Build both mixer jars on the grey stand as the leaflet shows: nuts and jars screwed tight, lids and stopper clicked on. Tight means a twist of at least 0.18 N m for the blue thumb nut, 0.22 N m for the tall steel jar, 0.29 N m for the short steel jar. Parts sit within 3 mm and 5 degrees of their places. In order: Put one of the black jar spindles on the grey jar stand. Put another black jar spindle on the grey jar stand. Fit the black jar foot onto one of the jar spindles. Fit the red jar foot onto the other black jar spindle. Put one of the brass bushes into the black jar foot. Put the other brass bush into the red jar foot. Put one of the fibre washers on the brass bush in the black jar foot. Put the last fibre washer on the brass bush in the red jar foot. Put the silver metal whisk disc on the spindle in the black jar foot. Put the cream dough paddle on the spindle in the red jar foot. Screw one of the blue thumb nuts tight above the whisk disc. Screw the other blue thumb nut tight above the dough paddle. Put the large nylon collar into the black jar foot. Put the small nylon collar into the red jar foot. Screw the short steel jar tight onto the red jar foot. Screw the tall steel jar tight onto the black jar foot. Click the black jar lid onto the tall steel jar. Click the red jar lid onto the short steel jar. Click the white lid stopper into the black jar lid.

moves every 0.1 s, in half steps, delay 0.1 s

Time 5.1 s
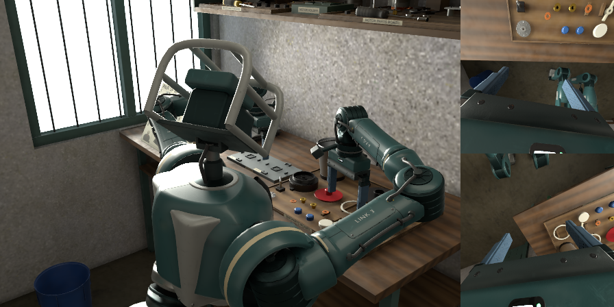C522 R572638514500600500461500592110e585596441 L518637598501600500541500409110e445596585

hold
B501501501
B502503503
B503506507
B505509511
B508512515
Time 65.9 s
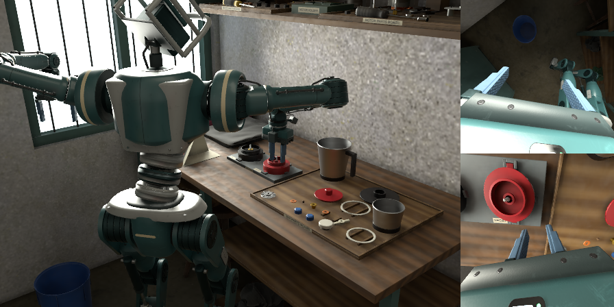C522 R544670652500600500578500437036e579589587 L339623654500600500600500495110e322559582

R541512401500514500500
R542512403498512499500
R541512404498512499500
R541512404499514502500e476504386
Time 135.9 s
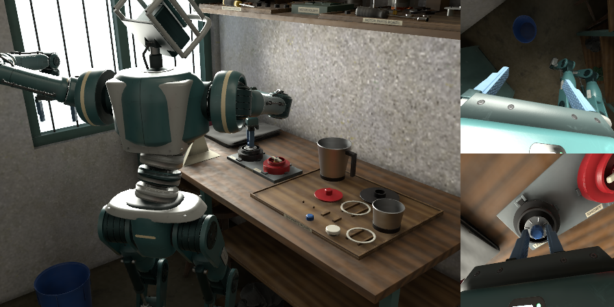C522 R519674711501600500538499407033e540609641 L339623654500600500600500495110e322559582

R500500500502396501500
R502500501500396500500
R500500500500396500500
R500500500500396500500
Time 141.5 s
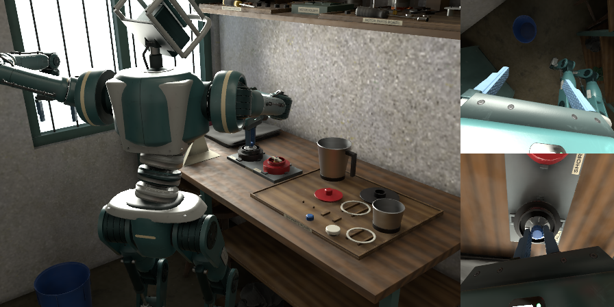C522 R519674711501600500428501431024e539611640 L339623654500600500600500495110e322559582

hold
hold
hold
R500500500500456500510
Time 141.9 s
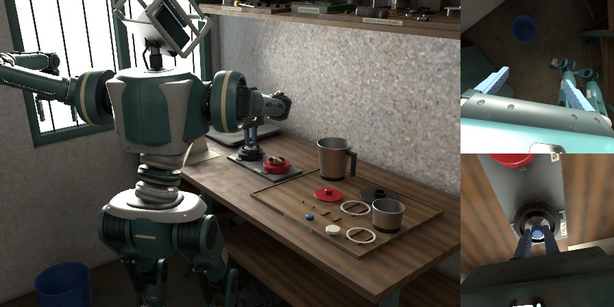C522 R519674711500600499417500445024e539611640 L339623654500600500600500495110e322559582

R500500500500414500509
R500500500502398501500
R500500500502396501500
R500500500500396500500
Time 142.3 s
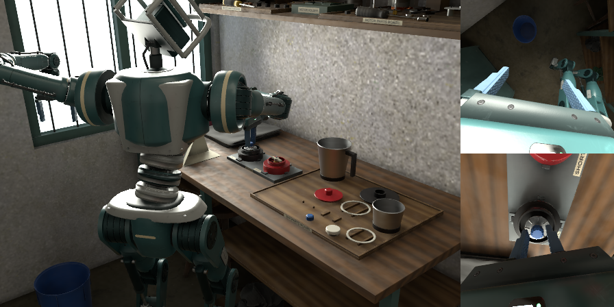C522 R519674711500600500462500407034e540610640 L339623654500600500600500495110e322559582

R500500500500396500500
R500500500500396500500
R500500500500396500500
R499500502502396501500
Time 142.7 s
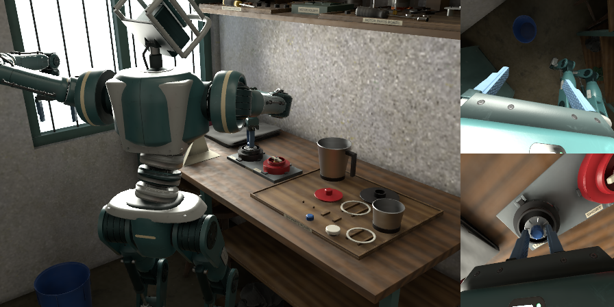C522 R519674711501600499538499408033e540609641 L339623654500600500600500495110e322559582

R499500502502396501500
R500500500500396500500
R500500500500396500500
R500500500500396500500
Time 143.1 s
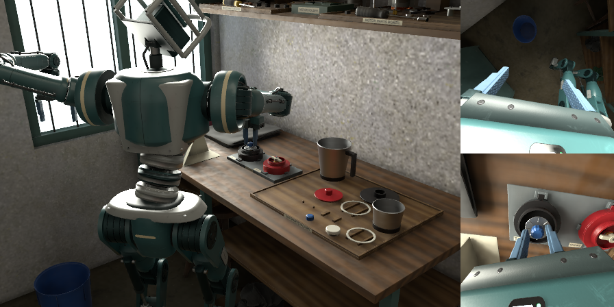C522 R519674712501600500592499461033e540608641 L339623654500600500600500495110e322559582

R501500498500396500500
R500500500502396501500
R500500500502396501500
R500500500500396500500
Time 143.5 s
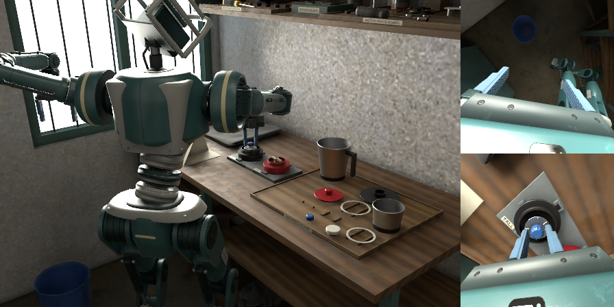C522 R519674711500600500596500528033e540607641 L339623654500600500600500495110e322559582

R500500500500396500500
R500500500500396500500
R500500500500396500500
R500500500500396500500
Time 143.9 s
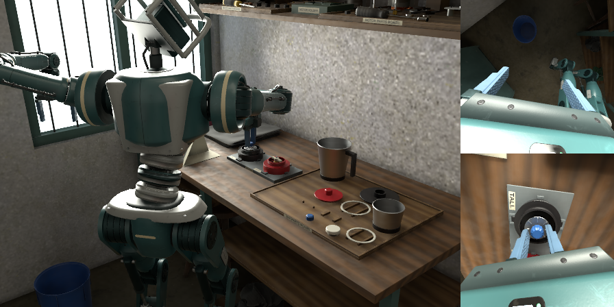C522 R519674711501600500540500592033e540606641 L339623654500600500600500495110e322559582

R500500500500396500500
R500500500499396502500
R500500500499396502500
R500500500500396500500
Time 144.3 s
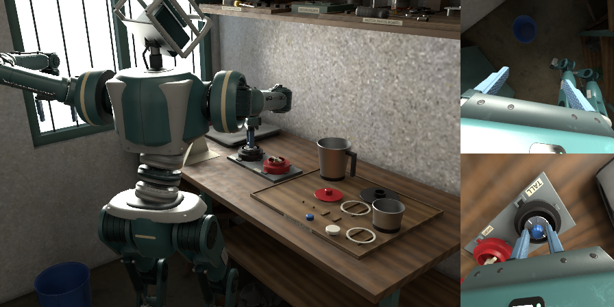C522 R519674711500600499465501593033e540605642 L339623654500600500600500495110e322559582

R500500500502396501500
R500500500502396501500
R500500500500396500500
R500500500500396500500
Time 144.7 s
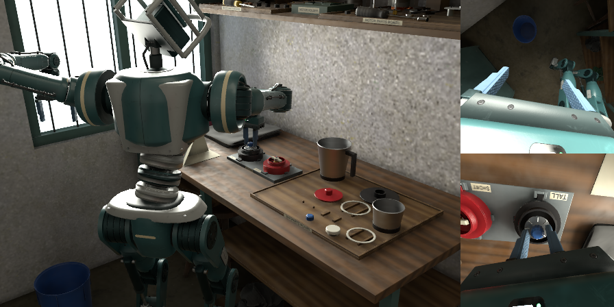C522 R519674711500600500409500542033e540605642 L339623654500600500600500495110e322559582

R500500500500402500500
R500500500500438500500
hold
hold
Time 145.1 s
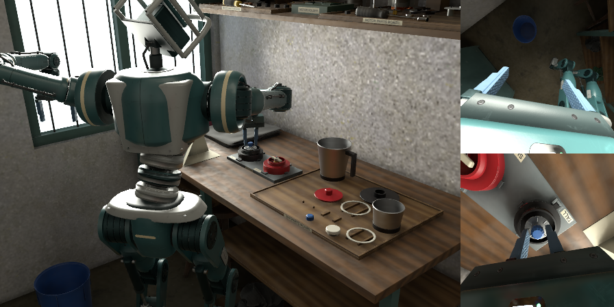C522 R519674712501600500401500487033e540604642 L339623654500600500600500495110e322559582

R500500500500500500500
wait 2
R500500500500544500485
R500500500500588500500
R500500500500604500500
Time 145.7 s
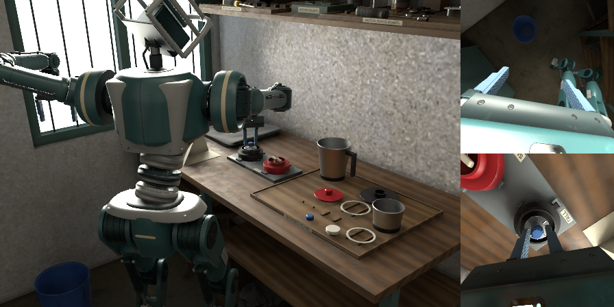C522 R519674712500600500400501508025e540604642 L339623654500600500600500495110e322559582

R500500500500604500500
R500500500500604500500
R500500500500604500500
R500500500498604499500
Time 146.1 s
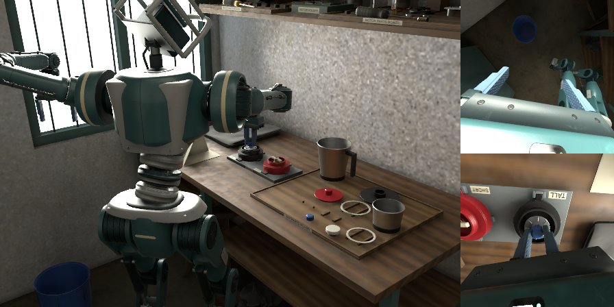C522 R519674712501600500434500576024e540605641 L339623654500600500600500495110e322559582

R500500500498604499500
R500500500500604500500
R501500498500604500500
R500500500500604500500
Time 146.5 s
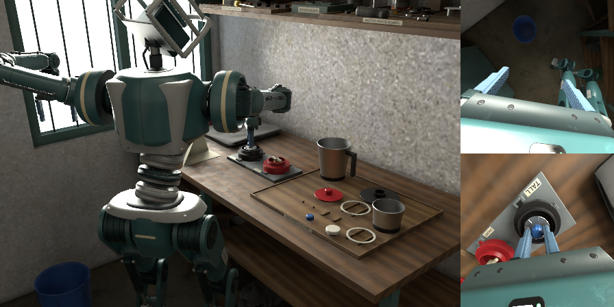C522 R519674712501600500506500600024e540606641 L339623654500600500600500495110e322559582

R500500500500604500500
R500500500500606500500
R500500500500606500500
R500500500500604500500
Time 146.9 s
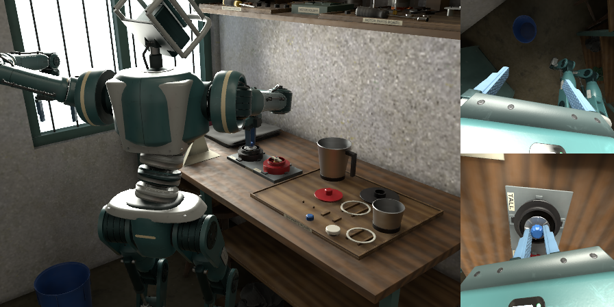C522 R519674712501600500575500566024e540606641 L339623654500600500600500495110e322559582

R500500500500604500500
R500500500500604500500
R500500500500604500500
R500500500500604500500
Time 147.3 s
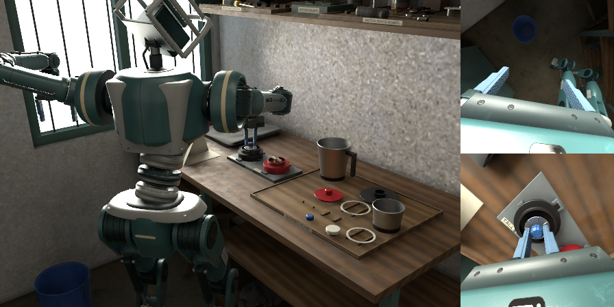C522 R519674711500600500600500495024e540607641 L339623654500600500600500495110e322559582

R500500500500604500500
R500500500500604500500
R499500502500604500500
R499500502498604499500
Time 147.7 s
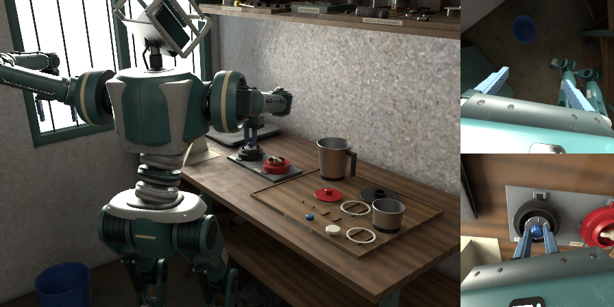C522 R519674711500600500568500426024e540608641 L339623654500600500600500495110e322559582

R500500500500604500500
R500500500500604500500
R500500500500604500500
R500500500500604500500
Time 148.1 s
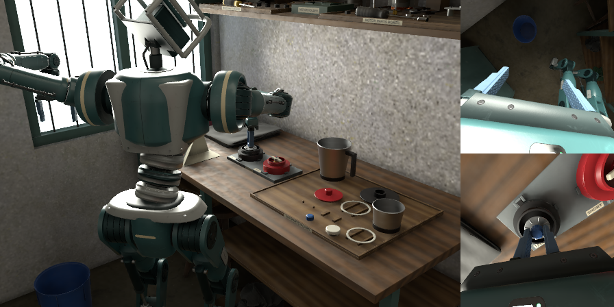C522 R519675711500600500497500400024e540610641 L339623654500600500600500495110e322559582

R500500500500606500500
R500500500500604500500
R500500500498596499500e493512499
R500500500500562500500
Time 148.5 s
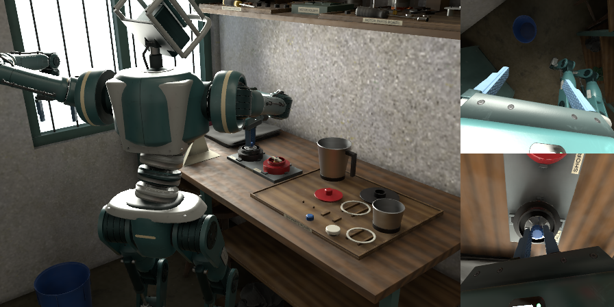C522 R519675711501600500428500431024e539611640 L339623654500600500600500495110e322559582

hold
hold
hold
R500500500500458500510
